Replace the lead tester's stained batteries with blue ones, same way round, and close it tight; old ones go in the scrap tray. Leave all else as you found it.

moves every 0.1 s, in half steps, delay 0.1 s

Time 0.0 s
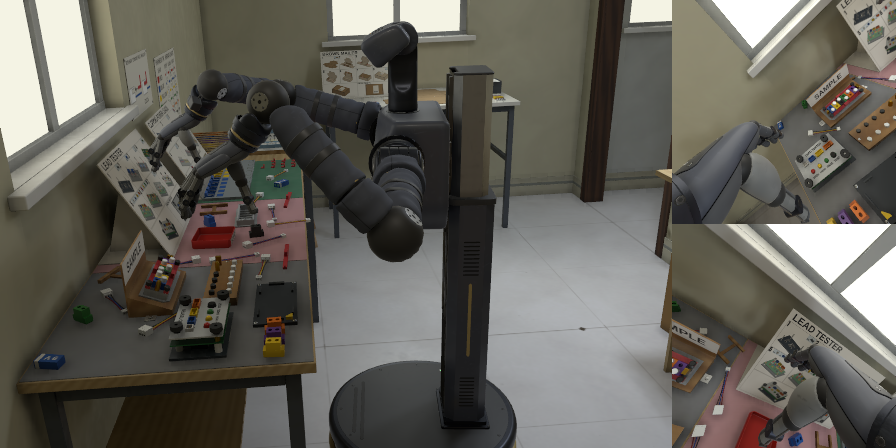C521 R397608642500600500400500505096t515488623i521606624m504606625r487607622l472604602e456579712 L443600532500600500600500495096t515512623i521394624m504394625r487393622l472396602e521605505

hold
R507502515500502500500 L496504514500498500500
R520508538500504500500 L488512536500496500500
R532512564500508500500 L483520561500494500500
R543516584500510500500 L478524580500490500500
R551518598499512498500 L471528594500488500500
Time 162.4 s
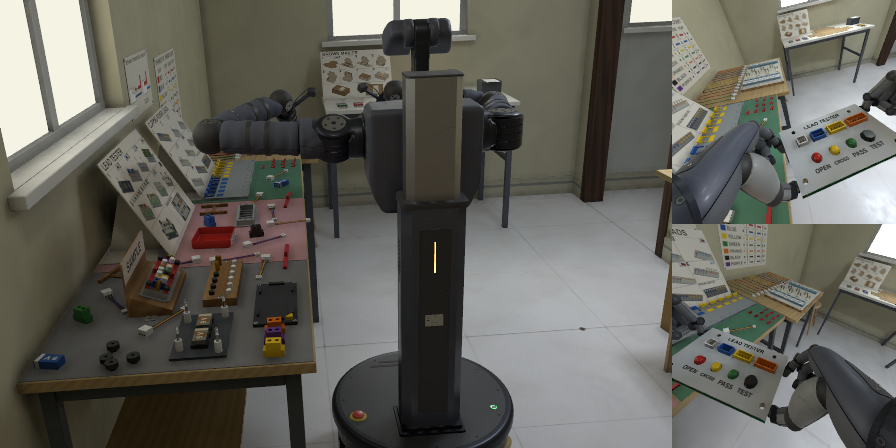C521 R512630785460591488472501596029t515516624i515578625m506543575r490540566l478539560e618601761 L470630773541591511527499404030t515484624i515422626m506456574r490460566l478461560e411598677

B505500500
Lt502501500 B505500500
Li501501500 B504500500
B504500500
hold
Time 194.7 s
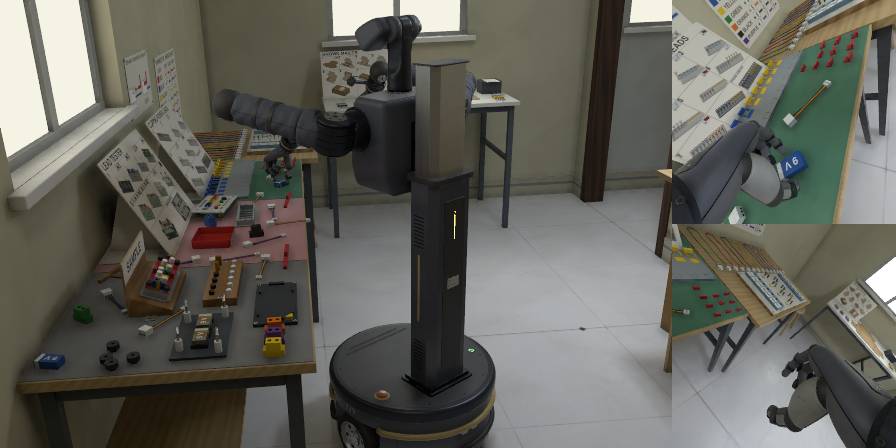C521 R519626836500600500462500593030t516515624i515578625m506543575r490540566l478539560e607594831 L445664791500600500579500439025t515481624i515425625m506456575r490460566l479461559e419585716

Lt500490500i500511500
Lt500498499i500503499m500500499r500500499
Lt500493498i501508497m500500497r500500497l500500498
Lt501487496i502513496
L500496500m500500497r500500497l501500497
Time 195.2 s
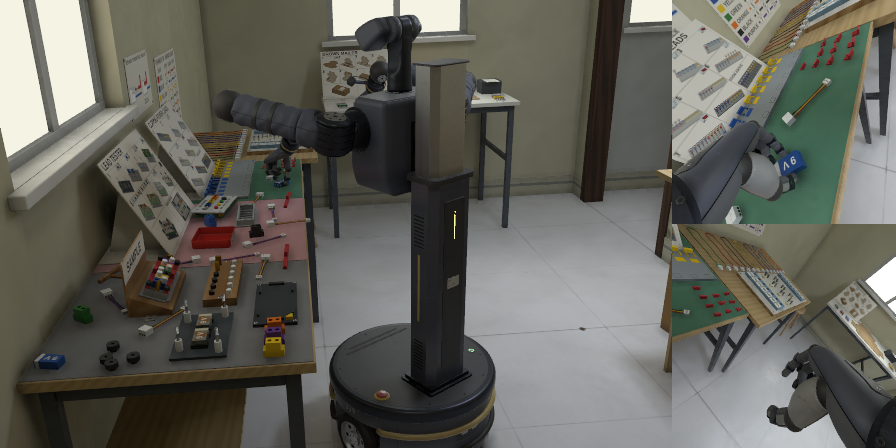C521 R519626836500600500462500593030t516515624i515578625m506543575r490540566l478539560e607594831 L445665792500600500580500439012t515472624i515435625m506456574r490460565l479461559e419585717

L500484500t502486496m500500497r500500497
L500468500i502513496m500500497r500500497l501499498
L500448500m500500497r500500497l500500498
L499430498m500500497r500500497l500500498
L494410492
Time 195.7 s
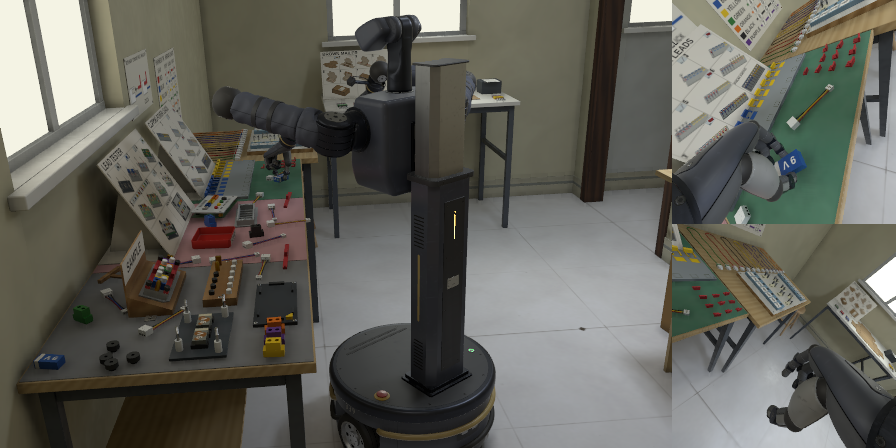C521 R519626836500600500462500593030t516515624i515578625m506543575r490540566l478539560e607594831 L444658792500600500580500439011t515471624i515435625m506456569r490460561l479460555e419582715

L482398481t501487496m500500497r500499497l500499498
L453410456
L427436430m500500497l500499498
L410460416e481504373
L405472412m500499498r500499499l500499499
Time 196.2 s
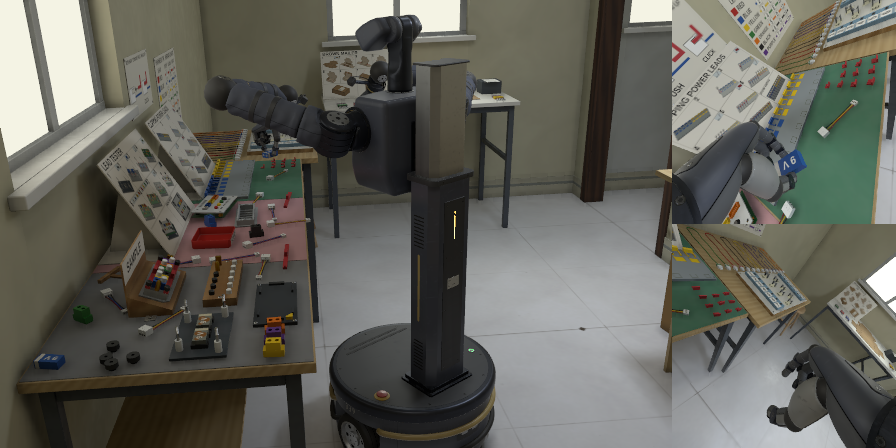C521 R520626836499600500462500593030t516515624i515578625m506543575r490540566l478539560e607594831 L435635782499600500580501439011t515471624i515435625m507456565r490460557l478459552e416574696

L407476411
L409476411
L414478418r499498499
L422480427
L438486443
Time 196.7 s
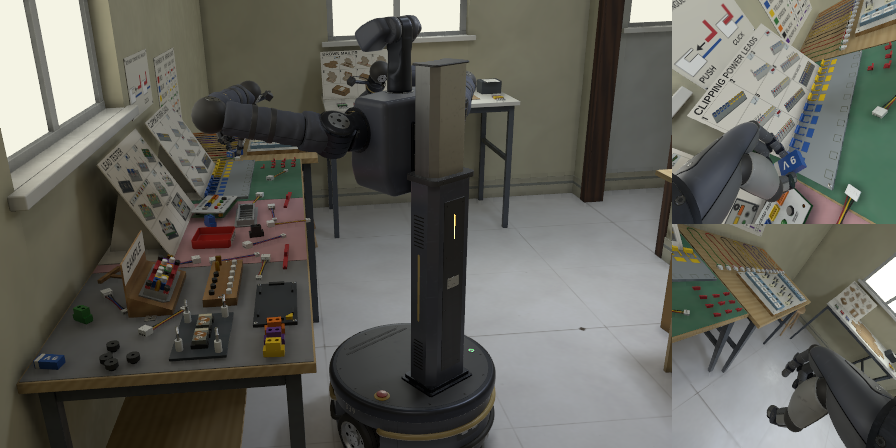C521 R519626836500600500462500593030t516515624i515578625m506543575r490540566l478539560e607594831 L410628759500600501580500439011t515471624i515435625m507455563r490458556l478458551e415583663

L456488459
L477492478
hold
hold
hold
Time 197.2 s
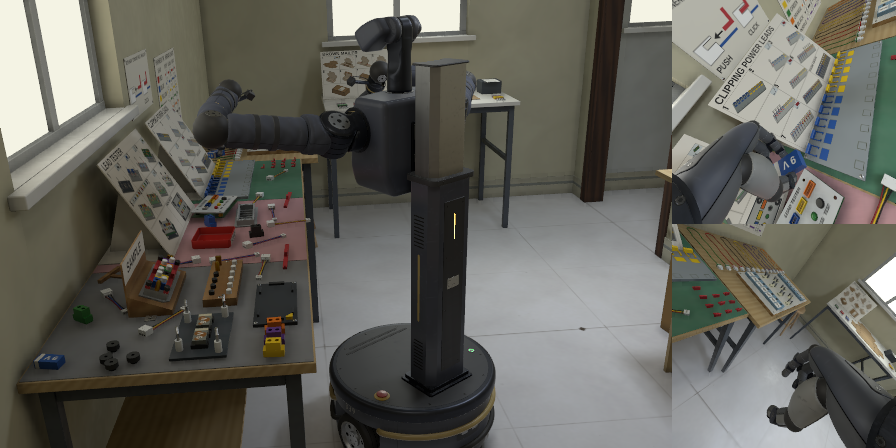C521 R519626836500600500462500593030t516515624i515578625m506543575r490540566l478539560e607594831 L399626749500600500580500439011t515471624i515435625m507455563r490457556l478458551e418589653

hold
B500500499
B500500493
L500500500 B500500480
L501500502 B500500466
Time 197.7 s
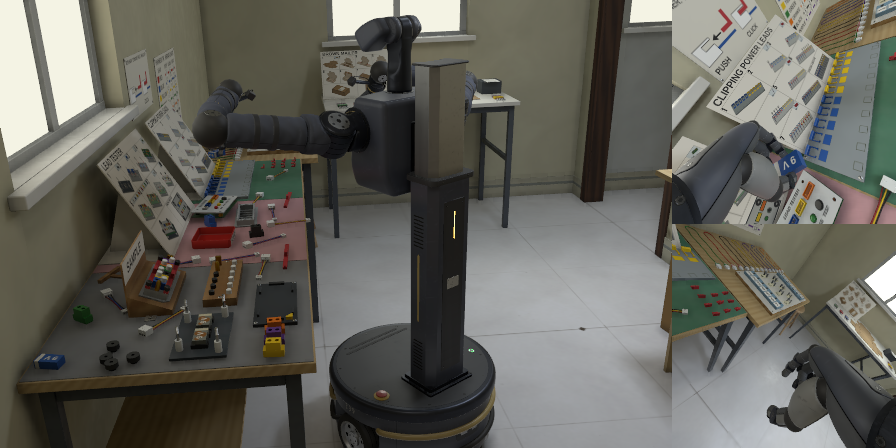C521 R520626836500600500463500593030t516515624i515578625m506543575r490540566l478539560e608594831 L399626750500600500579500439011t515471624i515435625m507455563r490457556l478458551e417589654

R504500502 B500500453
L503498503 B500500443
R503500500 L503498503 B500500435
B500500430
B500500427
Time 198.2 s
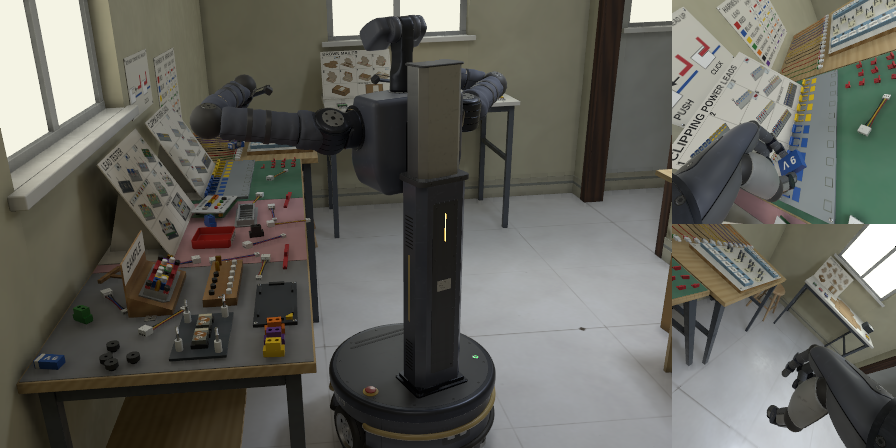C521 R549626839500600500483500599030t516515624i515578625m506543575r490540566l478539560e630594817 L413626781500600500564500424011t515471624i515435625m507455563r490457556l478458551e410588680

B500500427
R502500499 B500500430
L500500500 B500500436
B500500444
L499500498 B500500454
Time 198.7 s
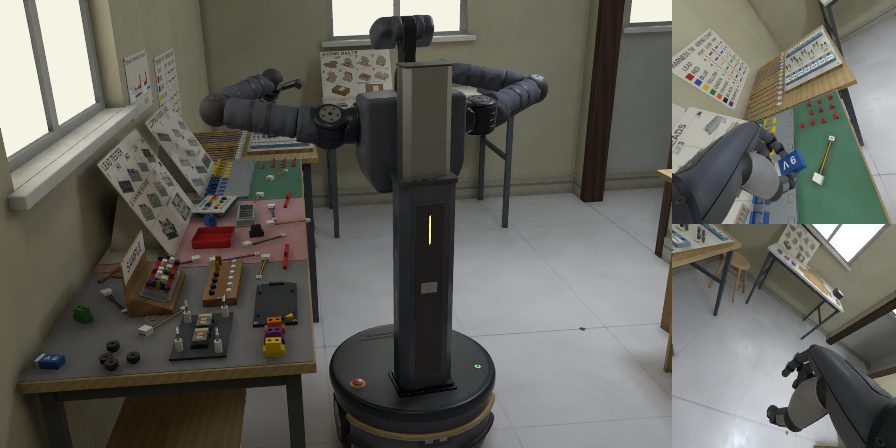C521 R584626835499600500509500600030t516515624i515578625m506543575r490540566l478539560e658594791 L437626814500600500542500409011t515471624i515435625m507455563r490457556l478458551e409588717

B500500466
R497498500 B500500480
L497500497 B499500493
R496500501 L496500498 B494500500
B487500501
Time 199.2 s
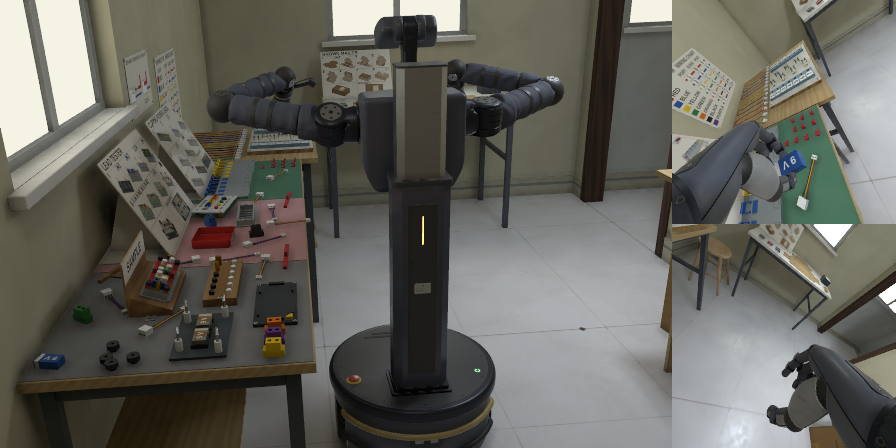C521 R596626831499600500518500598030t516515624i515578625m506543575r490540566l478539560e666594779 L447626823500600500534500406011t515471624i515435625m507455563r490457556l478458551e411588733

B479500501
B471500500
B464500499
B457500499
L500498497 B451500499
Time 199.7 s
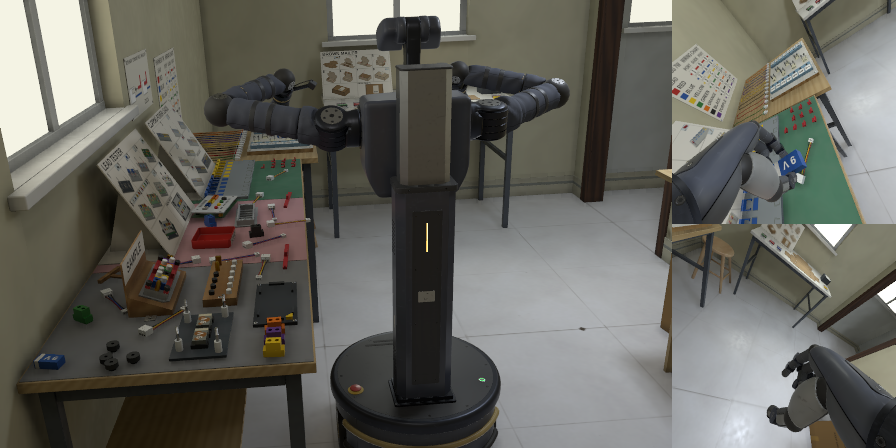C521 R596626816500600500518500598030t516515624i515578625m506543575r490540566l478539560e667594767 L448626808500600500534500406011t515471624i515435625m507455563r490457556l478458551e412589719

B445500499
B440500500
B436500500
B433500500
B431500500
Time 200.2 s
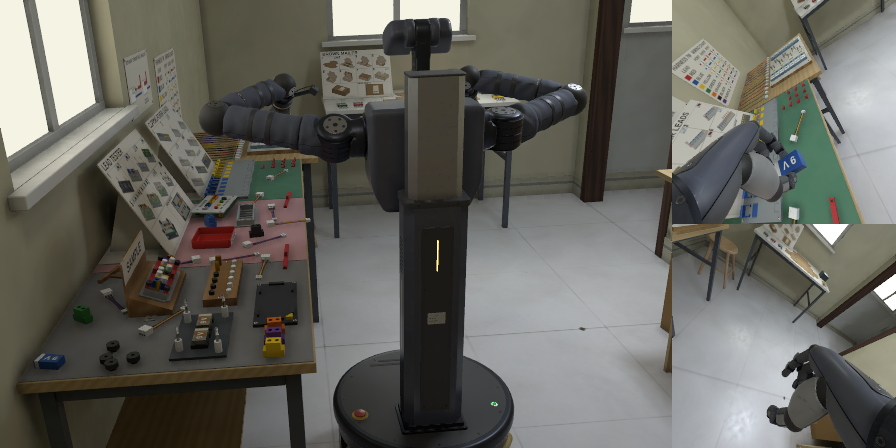C521 R599626784500600500518500598030t516515624i515578625m506543575r490540566l478539560e670594736 L451626775500600500534500406011t515471624i515435625m507455563r490457556l478458551e414589689

B430500500
B430500500
B430500500
B432500500
B435500500
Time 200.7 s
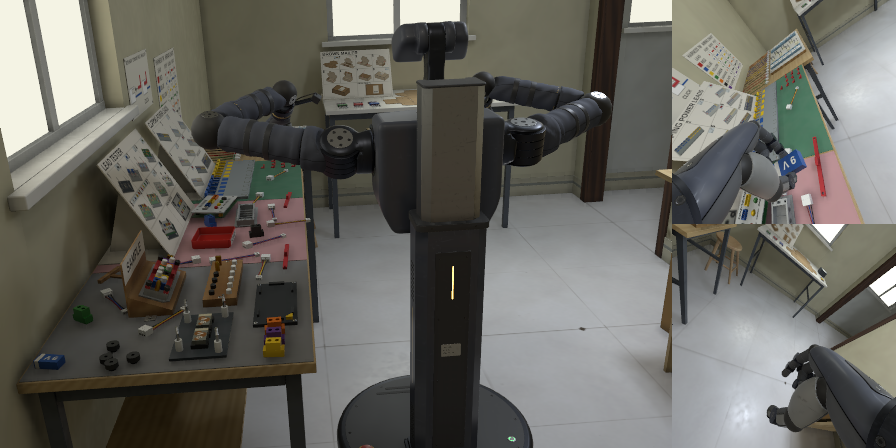C521 R602626745500600500518500598030t516515624i515578625m506543575r490540566l478539560e673594698 L454626737500600500534500406011t515471624i515435625m507455563r490457556l478458551e417589650

B438500500
B442500500
L500500500 B447500500
B453500500
B460500500
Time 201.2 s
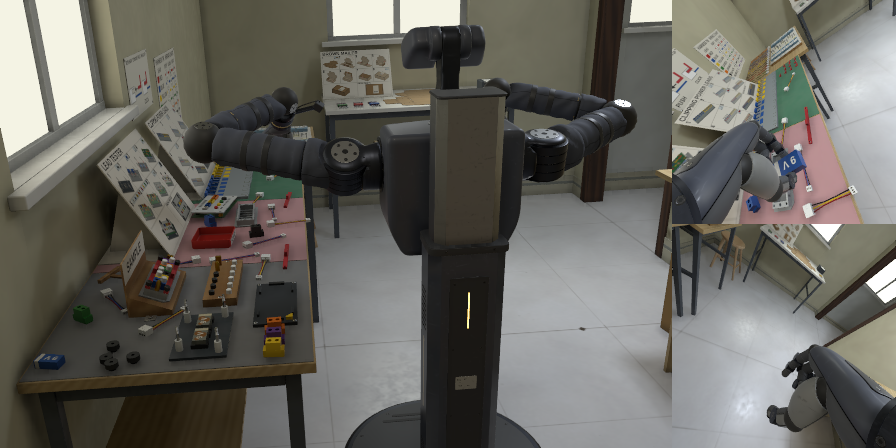C521 R604626716500600500518500598030t516515624i515578625m506543575r490540566l478539560e675594665 L456626707500600500534500406011t515471624i515435625m507455563r490457556l478458551e420589617

B467500500
B475500500
B482500500
Lt500487497 B490500500
B497500501
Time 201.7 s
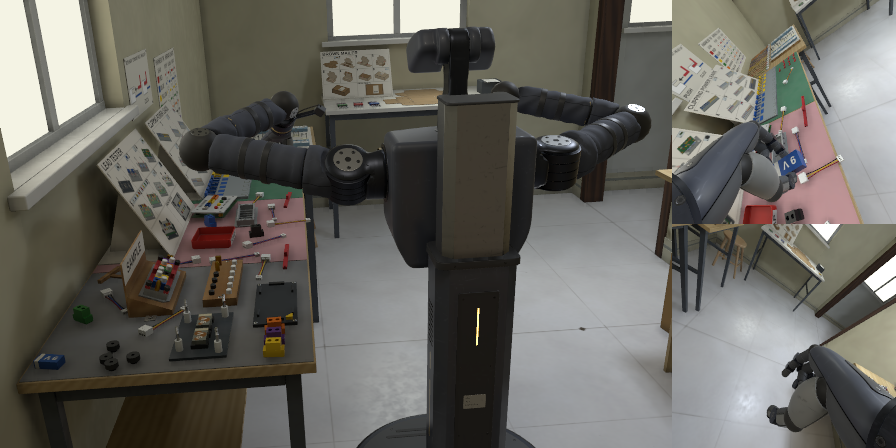C521 R606626699500600500518500598030t516515624i515578625m506543575r490540566l478539560e677594648 L458626690500600500534501406011t515471624i515435625m507455563r490457556l478458551e421589601

B500500506
B501500513
B501500521
R499498498 B500500528
L499500498 B500500534
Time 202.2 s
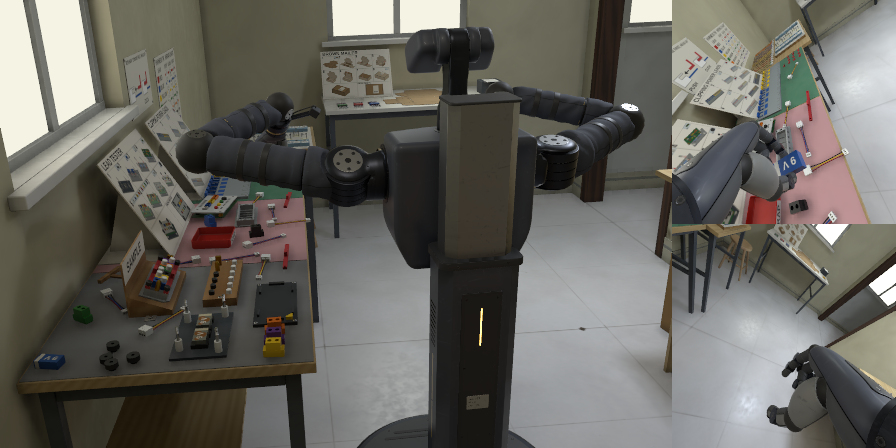C521 R600626701500600500514500599030t516515624i515578625m506543575r490540566l478539560e674594651 L453626686500600500538500408011t515471624i515435625m507455563r490457556l478458551e421589595

L499500498 B500500540
R497500500 L499500498 B500500546
B500500551
B500500556
L499498498 B500500562
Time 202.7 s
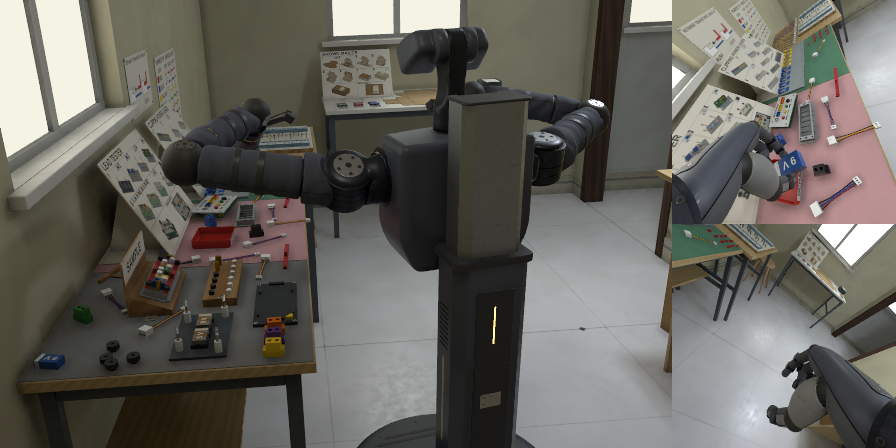C521 R580626705500600500499500600030t516515624i515578625m506543575r490540566l478539560e660594669 L437626668500600500552500414011t515471624i515435625m507455563r490457556l478458551e419589573

B500500567
B500500571
B500500574
B500500577
R500498500 B500500579
